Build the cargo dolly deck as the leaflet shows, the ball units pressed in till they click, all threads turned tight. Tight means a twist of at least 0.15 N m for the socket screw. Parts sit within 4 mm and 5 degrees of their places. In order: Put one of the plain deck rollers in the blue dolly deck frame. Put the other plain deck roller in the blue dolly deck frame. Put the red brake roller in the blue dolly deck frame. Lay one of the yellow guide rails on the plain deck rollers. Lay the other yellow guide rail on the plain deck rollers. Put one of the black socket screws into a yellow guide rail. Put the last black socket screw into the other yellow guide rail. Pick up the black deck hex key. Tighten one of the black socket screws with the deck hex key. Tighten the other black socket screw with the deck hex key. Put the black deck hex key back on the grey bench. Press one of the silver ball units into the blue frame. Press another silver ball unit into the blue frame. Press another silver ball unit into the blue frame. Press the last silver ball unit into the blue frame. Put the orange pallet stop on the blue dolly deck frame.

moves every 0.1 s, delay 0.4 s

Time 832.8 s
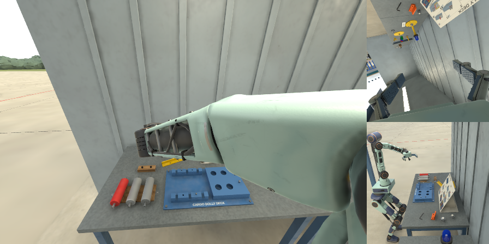C523 R539547357585506553448493585138e534507260

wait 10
R498502501500500500460
R486509504501500501460
R472518508503500504460
R462525511509499517460
R460528512516499530460
R461529511520501536460
R462534511519503538473
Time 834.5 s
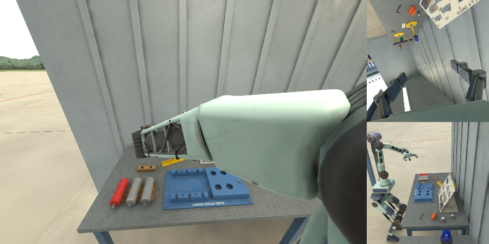C523 R534549358585507553448491585124e532508262

R469539509517506538500
R476544506517508538500
R482547505515510538500
R485549503513513538500
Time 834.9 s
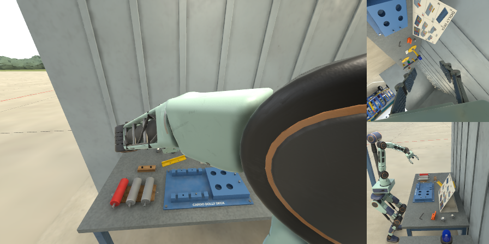C523 R517562363577529557461451578067e526509268

R487549503510515538500
R488550502508517538500
R490549502507519538500
R490549502505520537500
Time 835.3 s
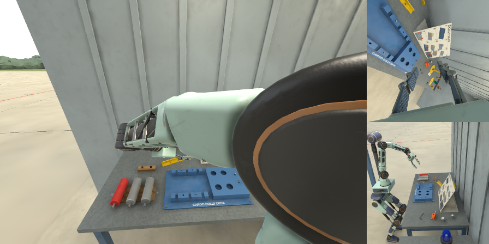C523 R507582366560556558509424564062e525509270

R490549502502522536500
R490550502499524535500
R490550502497525534500
R490548501496524532500
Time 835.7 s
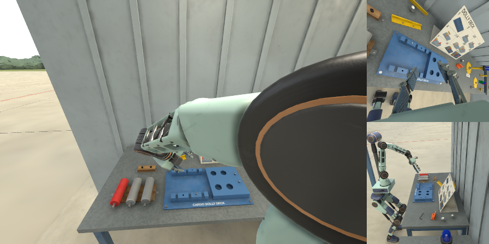C523 R502604367537577553565438545062e526509270

R492543502496518523500
R494535502497510513500
R496522501
hold
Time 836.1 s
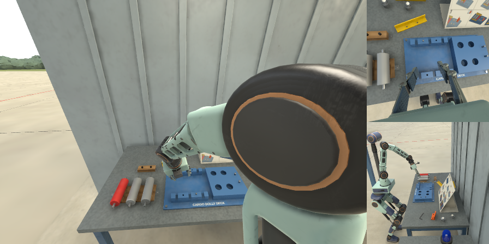C523 R497627368510590542597482514062e526510276

R500500499500500500500
hold
hold
hold
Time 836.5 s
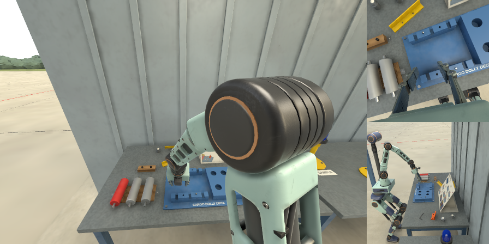C523 R495639368500592538600500501062e523512285

B500503500
B501507501
B501513502
B501518503
B502522504
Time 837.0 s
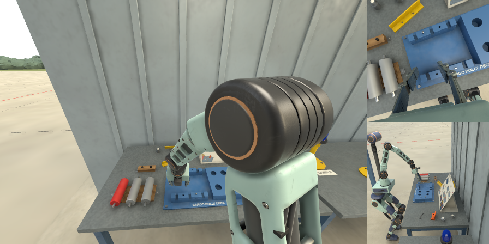C523 R495639368500592538600500501062e523512285

B502526504
B502530505
B503533505
B503534505
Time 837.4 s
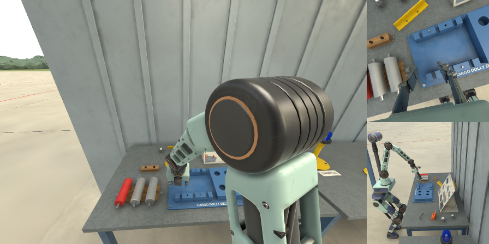C523 R495639368500592538600500501062e524512285

B503535505
B503536506
B503536506
B502535506
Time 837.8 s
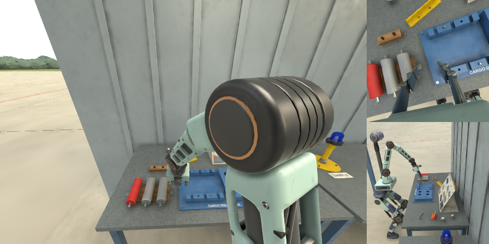C523 R495639368500592538600500501062e525512285

B502533505
B502530505
B503527504
B502523504
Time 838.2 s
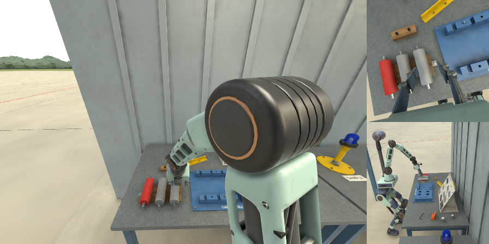C523 R495639368500592538600500501062e525512285

B501518503
B501513502
B501508501
hold
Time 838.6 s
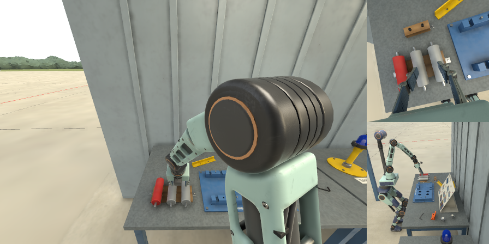C523 R495639368500592538600500501062e524512285

hold
hold
hold
hold
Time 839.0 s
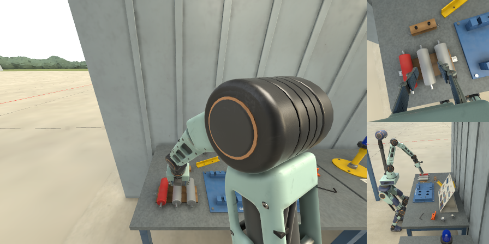C523 R495639368500592538600500501062e523512285

R495514501
R490527503500499499500
R492530505
R496525504
R499522504
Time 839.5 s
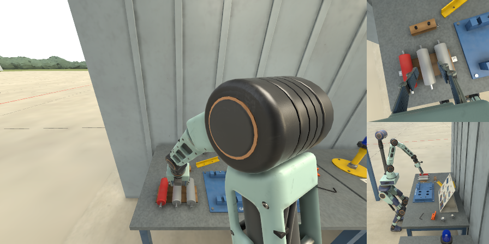C523 R495639368500592538600500501062e523512285

R500519504
R500512502
hold
hold
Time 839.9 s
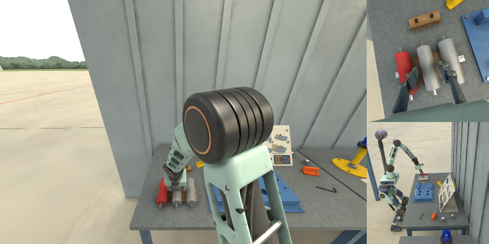C523 R492651370501593538600499502062e515517293

R501499500500500500460
R500500500500500500460
R500500500500500500460
R500500500500500500460
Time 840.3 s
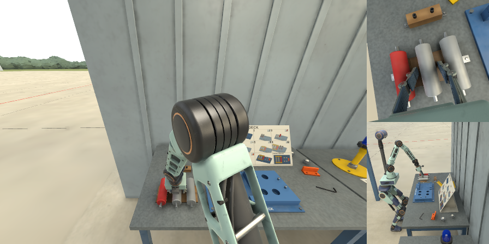C523 R492656371500592538600499502062e511520296

R500500501500500500490
R500500501500500500490
R500500500500500500490
hold
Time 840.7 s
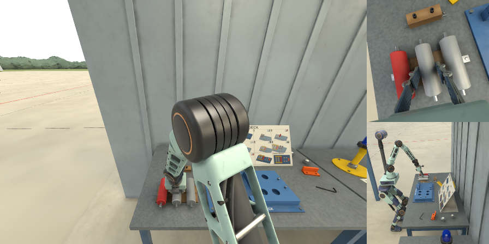C523 R492656371500592538600499502047e511520296

hold
hold
hold
R500485500
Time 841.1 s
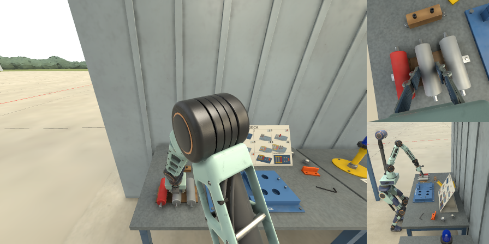C523 R492656371500592538600499502046e511520296

R502470500
R510460502
R522461504
R537472505
R549487506
R553496508
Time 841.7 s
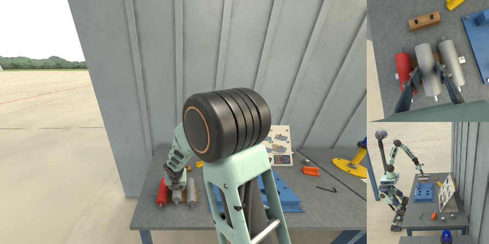C523 R493648371500593538600499502046e516517293

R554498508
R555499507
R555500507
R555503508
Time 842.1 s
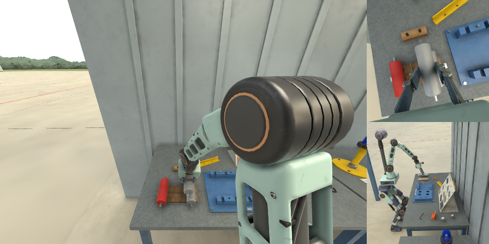C523 R510638374500593538600500502046e528512286

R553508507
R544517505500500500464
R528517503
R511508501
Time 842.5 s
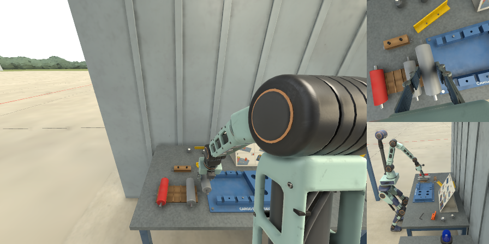C523 R534638377499593538600500502039e537512287

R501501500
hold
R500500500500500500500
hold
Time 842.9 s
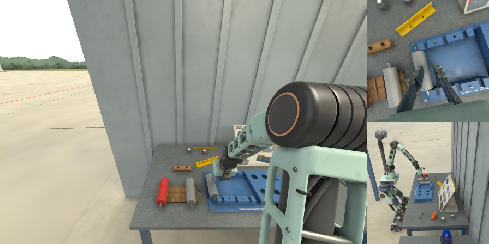C523 R550645379499593537600501502022e547515292

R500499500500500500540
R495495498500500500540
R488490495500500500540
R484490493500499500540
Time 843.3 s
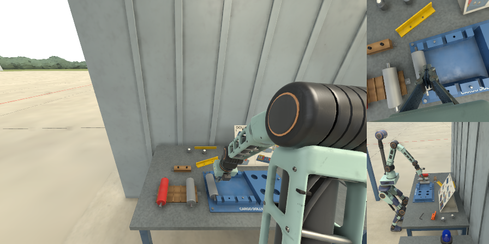C523 R550644379499593538600500502000e547515293

R483494492500499500540
R489498495499500500529
R495500498
R500500500500500500500
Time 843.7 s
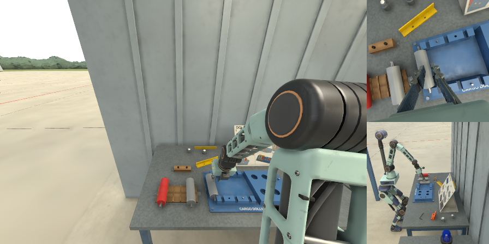C523 R547641378499593538600500502026e546514290

R500500500
R500501501
R500510502
R500520504
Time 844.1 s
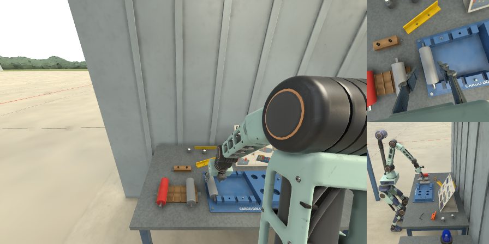C523 R543641376499593537600500502062e543513288

R499526505
R499525506500500499500
R500521505
R500517503
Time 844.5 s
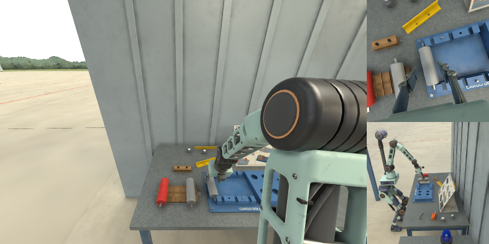C523 R543643377499593537600500503062e543513289

R501510501
R500504500
hold
R500500500500500500460
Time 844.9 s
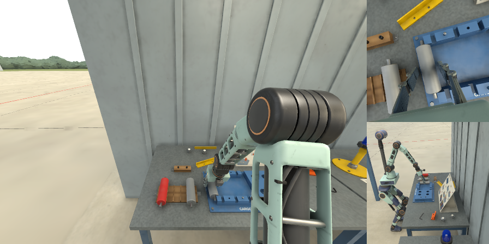C523 R543654379500593537600499503062e543517299

R500500500500500500460
R500500500500500500460
R500500500500500500460
R500500500500500500490
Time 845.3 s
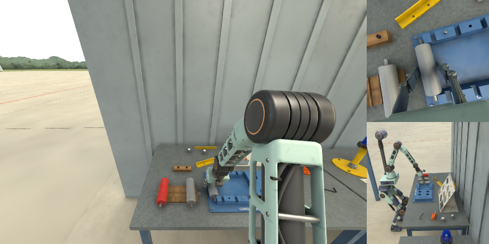C523 R543656379500593537600499503062e543519302

R500500500500500500490
R500500500500500500490
hold
hold
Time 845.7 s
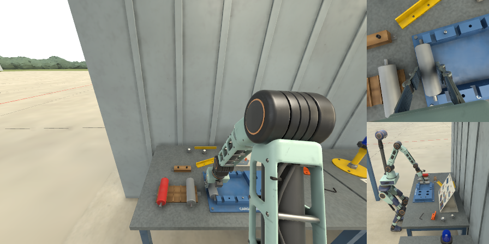C523 R543656379500593537600499503046e543519302

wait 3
R501484500
R504471500
R518473501
R530485501
R522493500
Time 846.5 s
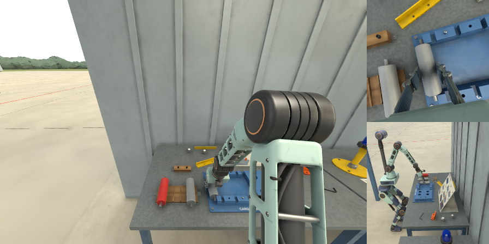C523 R543655379500593537600499503046e543519301

R508496500
hold
hold
R501504499
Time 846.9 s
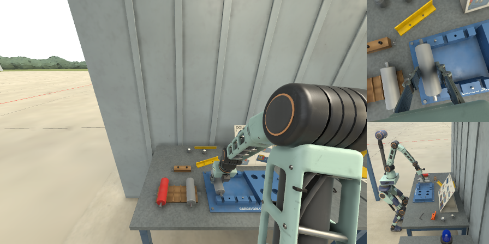C523 R550646379499593537600499503046e547516294

R501507499499501500500
R500509499
R499508500
R500507499
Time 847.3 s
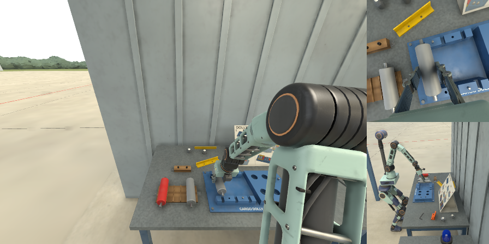C523 R552646379500593537600499503046e548515293

R501506500
R500509500
R500511500
R500507499
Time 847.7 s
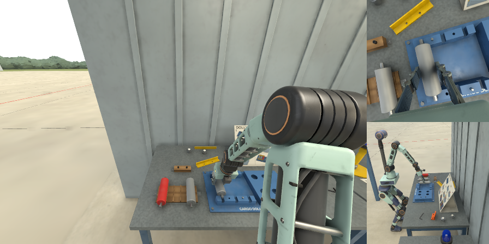C523 R552650379500593536600499502046e548517296

hold
hold
R500500500
R500501500500500500512
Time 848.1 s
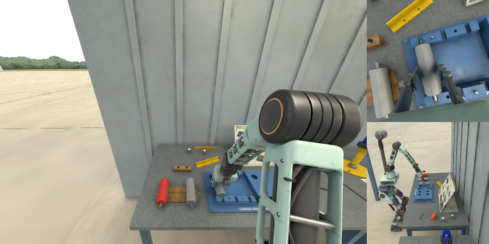C523 R552654379500593536600499502046e549519300

hold
hold
hold
R500498500
R500487498
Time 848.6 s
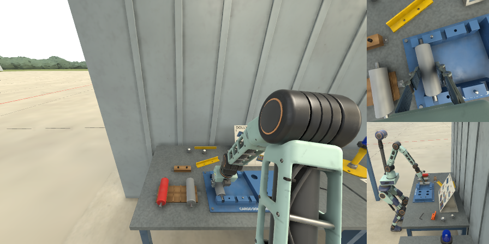C523 R552654379500593537600499502049e549519300

R500475495500500500504
R499467493
R496466493
R480474493
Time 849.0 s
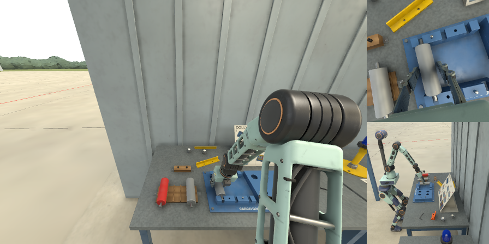C523 R552653379500593536600499502058e549519300

R463487492
R453496492
R450500491500500501500
R449504490
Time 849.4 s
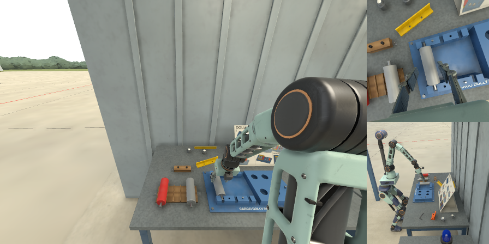C523 R550639376500593537600499502062e546513289

R450506490
R455508490
R463509492
R479506496
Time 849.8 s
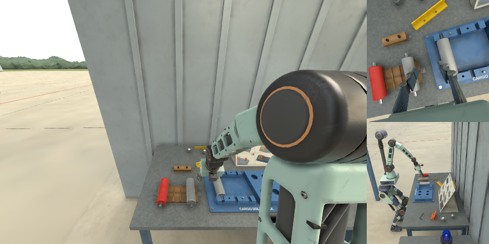C523 R530638372500593537600500502062e538511283

hold
R500500500500499501500
hold
hold
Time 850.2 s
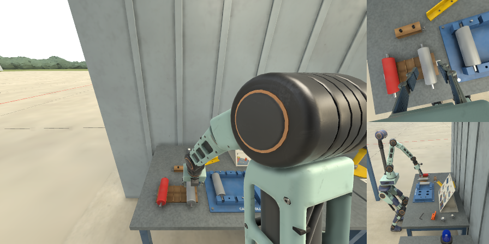C523 R512641368500593537600499502062e531511284

R500512502
R500524505
R499528506500501499500
R500524505
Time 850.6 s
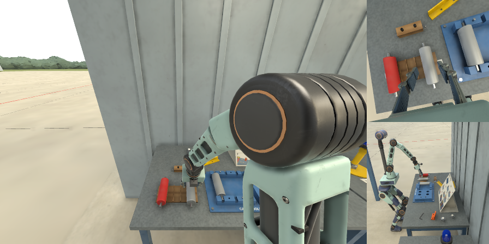C523 R511641368499593537600500502062e530511284

R500520504500500500500
R501516504
R500509502
hold
